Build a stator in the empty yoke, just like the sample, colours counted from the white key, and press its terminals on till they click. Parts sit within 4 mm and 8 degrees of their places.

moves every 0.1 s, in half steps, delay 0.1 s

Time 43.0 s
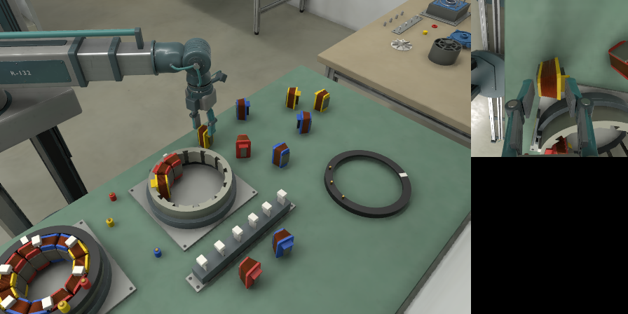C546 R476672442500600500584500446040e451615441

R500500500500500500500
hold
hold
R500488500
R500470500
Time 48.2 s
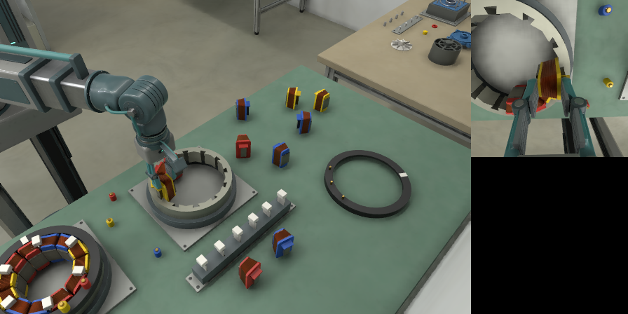C546 R456660383500600500427500432029e433605393

R500522500
R500522500
R498524501
R498522501
R500522500
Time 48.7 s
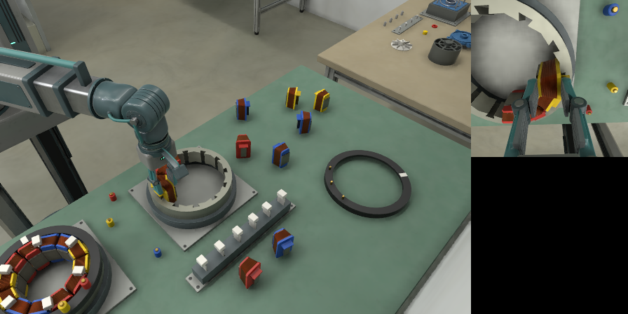C546 R457665383500600500427500432029e433609393

R500520500
R500514500
hold
hold
hold
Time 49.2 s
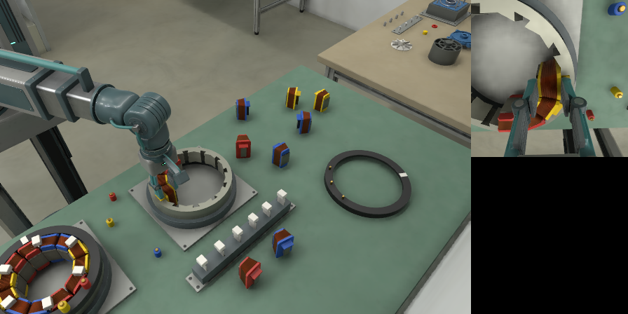C546 R456669383500600500427500432029e433612393

R500500500500500500512
hold
hold
hold
hold
hold
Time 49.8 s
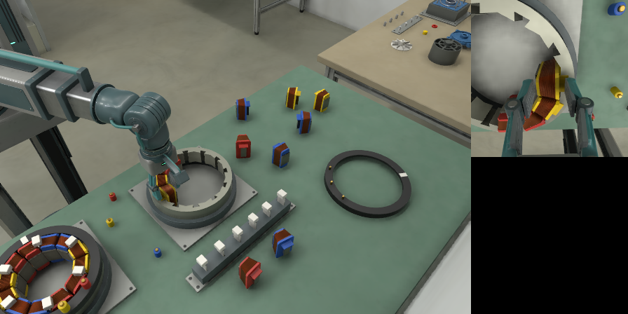C546 R456669383500600500427500432041e433612393

R500488500
R501468502
R514444511500502500500
R534424527500508500500
R565430548500514500500
R590456571500522500500
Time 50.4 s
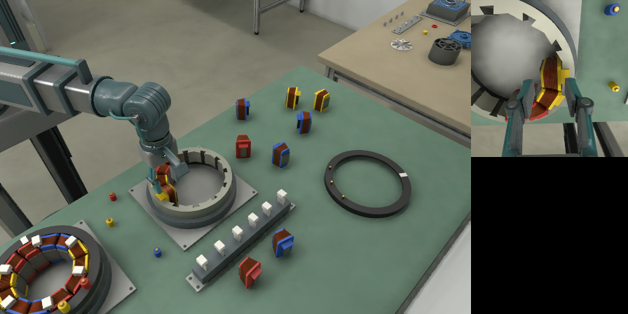C546 R459660386500600500426500433041e437604395

R610486583500526500500
R618506590500528500500
R621512593500530500500
R621514593500530500500
R622514595500530500500
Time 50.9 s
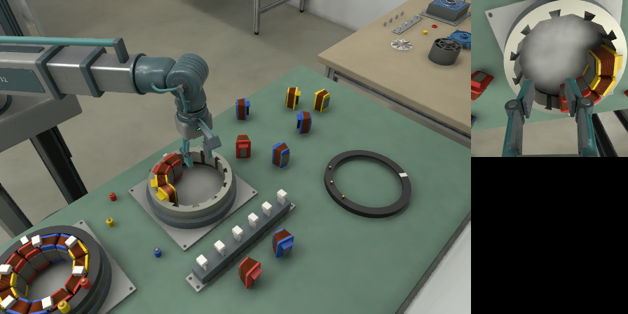C546 R481658402500600500415500448041e459603409

R621514593502530499500
R621514593501530497500
R620516594501530497500
R621516596500528500500
R621516596500528500500
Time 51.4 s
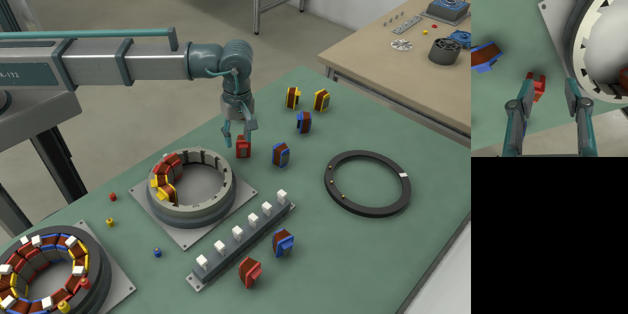C546 R503660419500600499407500464041e478605421

R621514593500528500500
R621514593502530499500
R621514593502530499500
R621514593502530499500
R620514594501528497500
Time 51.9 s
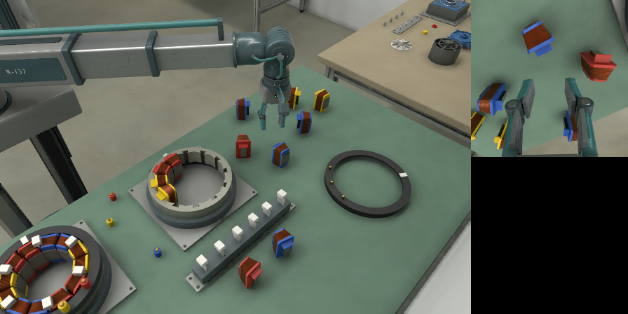C546 R529663439500600500401500486041e507608440

R618514590499528498500
R603514580500524500500
R582510564500520500500
R553506543
R527502522502508499500
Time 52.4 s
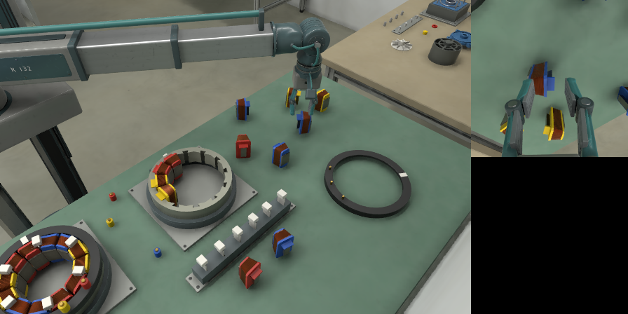C546 R549666454500600499400500502041e524610452

hold
hold
hold
R500512500
R500526500
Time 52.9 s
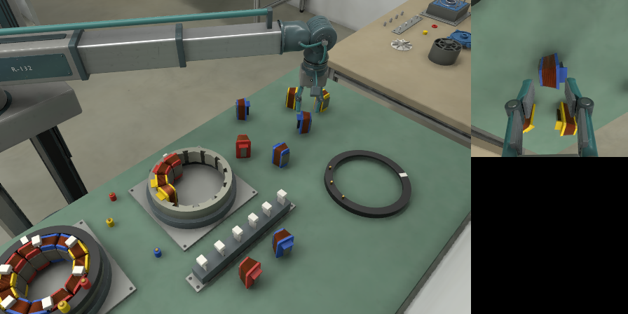C546 R552666457500600500400500506041e527610454

R500536500
R500534500
R500524500
hold
hold
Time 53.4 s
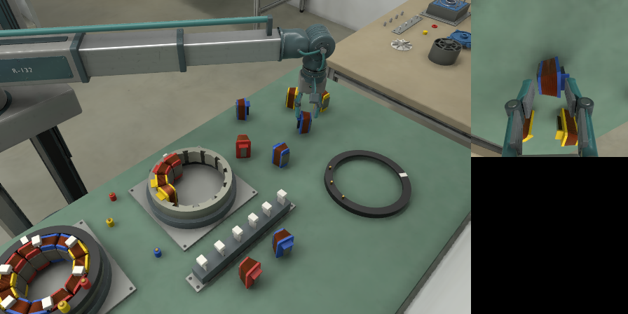C546 R552672457500600500400500505041e527615454

hold
hold
R500500500500500500460
hold
hold
hold
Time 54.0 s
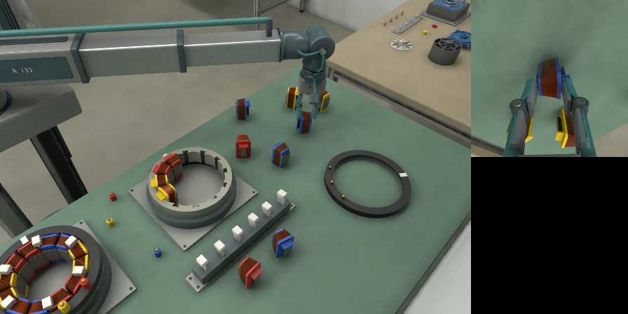C546 R552672457500600500400500505029e527615454

hold
hold
R500488500
R499468498
R494436492500498500500
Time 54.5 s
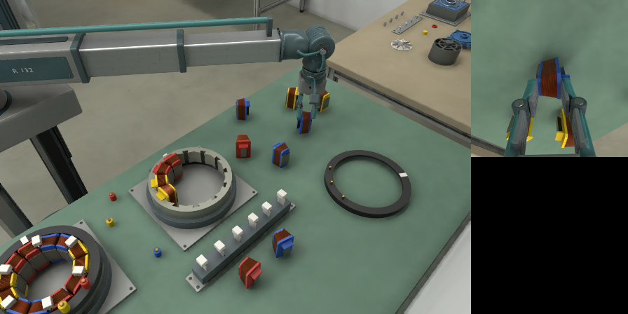C546 R552671457500600500400500505029e527614454

R483400484499494498500
R464382469499484498500
R443380450500474500500
R422402430500466500500
R405428414500458500500
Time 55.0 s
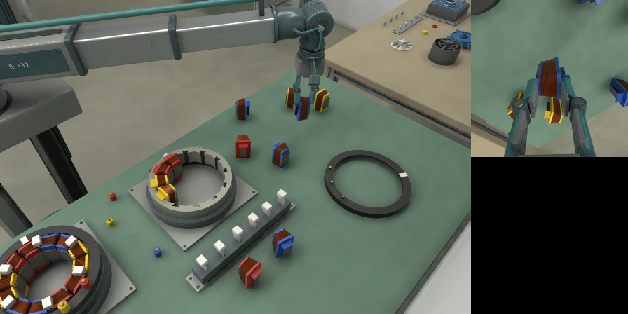C546 R546653452500600500400500496029e522600451

R393452404500454500500
R388468402500452500500
R386476399498450501500
R386480399498450501500
R386482399498450501500
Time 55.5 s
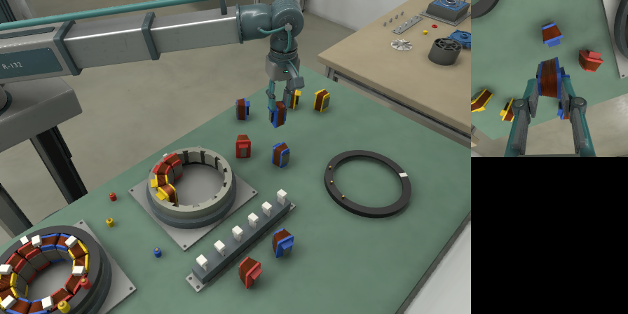C546 R525644433501600500406501465029e502591435

R386480399500450500500
R386480399500450500500
R385480397500450500500
R385482397498450501500
R386482399498450501500
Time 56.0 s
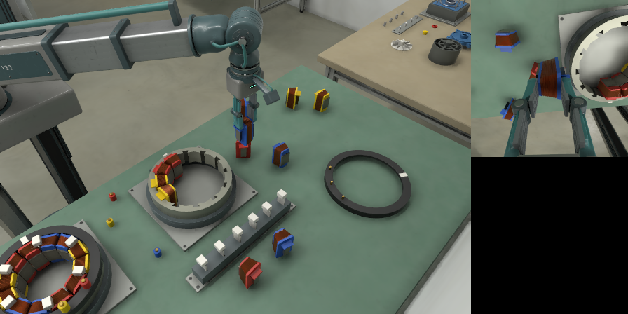C546 R500641410501600500426501433029e475588414

R386482399498450501500
R386480399500450500500
R386484399501450502500
R386488399500450500500
R395510408498452501500
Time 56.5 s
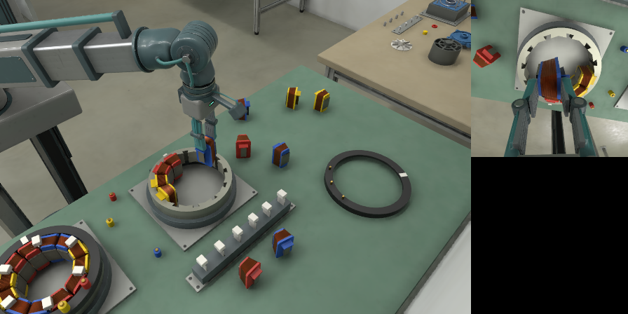C546 R480638392501600501450501413029e458586400

R410546420498460501500
R434570441498470501500
R462574465
R481554485
R494530496
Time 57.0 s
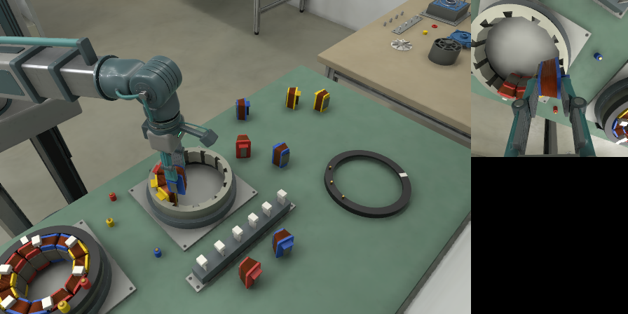C546 R465648379501600500471501404029e442594388

hold
hold
hold
hold
R500510500
R498524501
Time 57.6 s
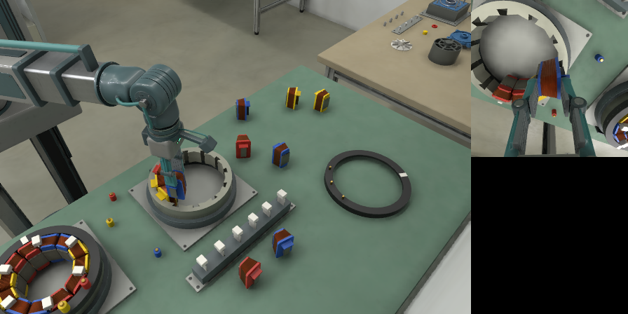C546 R465651379500600500471500404029e441597388

R497534499
R497534499
R498530496
R499526498
R499524498
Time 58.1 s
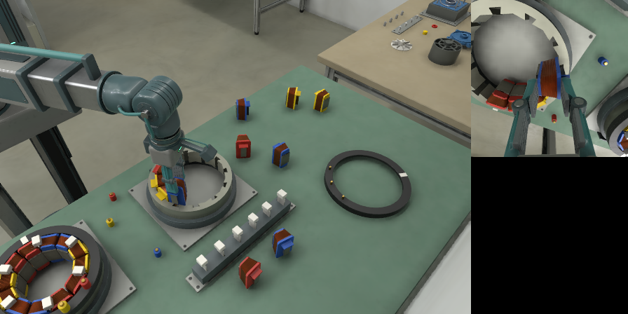C546 R464658379501600500471500404029e441603388

R498522501
R500522500
R500522500
R500522500
R500522500
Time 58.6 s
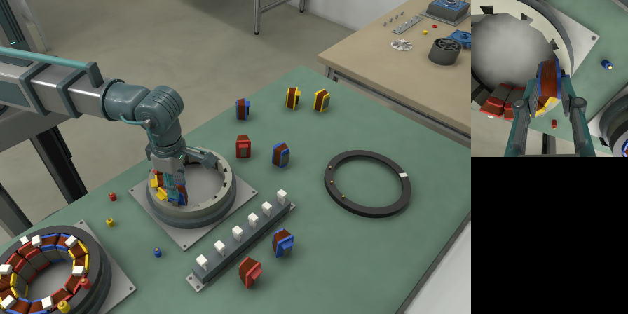C546 R464662379500600500471500404029e441606388

R500522500
R500522500
R500522500
R500520500
R500514500
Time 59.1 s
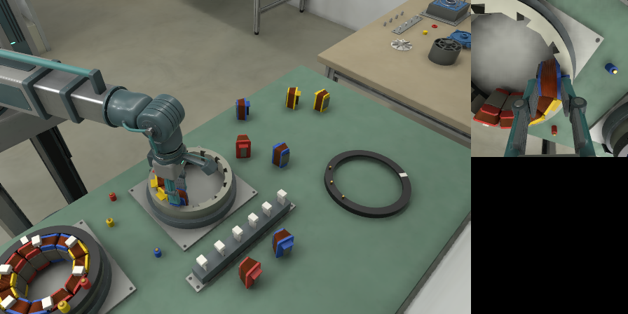C546 R464667378500600500471500404029e441610388

hold
hold
hold
R500500500500500500512
hold
hold
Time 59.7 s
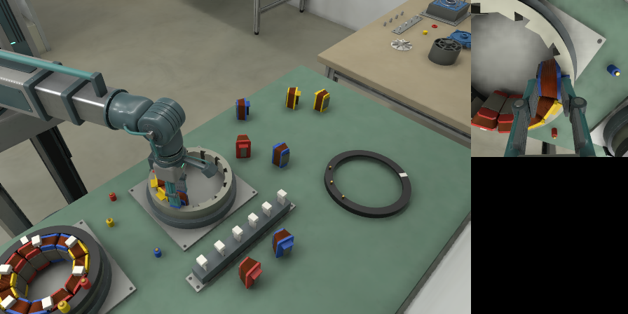C546 R464669378500600500471500404031e441612388

hold
R500498500
R500480500
R504456498500498500500
R526430489500490500500
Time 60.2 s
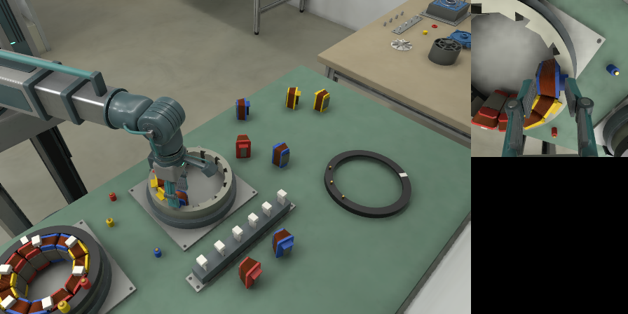C546 R464667378500600500471500404041e441612388

R554418477500480500500
R591434463500466500500
R619462451500456500500
R636486444501450502500
R643500441500448500500
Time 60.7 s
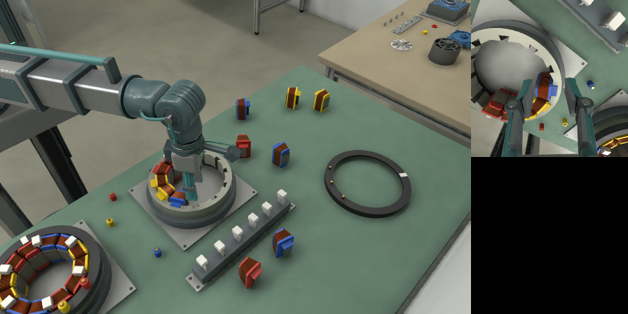C546 R481655372500600500493500400041e458600381

R643504441500448500500
R643504441500448500500
R643504441500448500500
R641508442499450498500
R629526445499454498500
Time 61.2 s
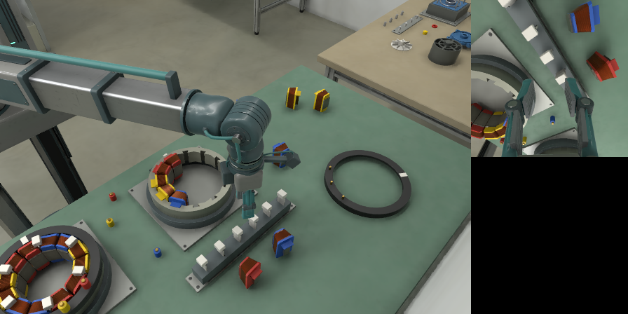C546 R510656360500600501529501404041e487601369

R612544452499460498500
R578558467500470500500
R545558482
R517540494
R505520497499498498500
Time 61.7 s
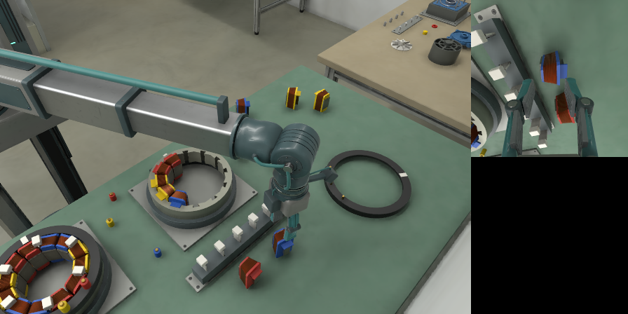C546 R525664353499600501546501411041e502607363

R502508499
hold
hold
hold
R500512500
R498524501
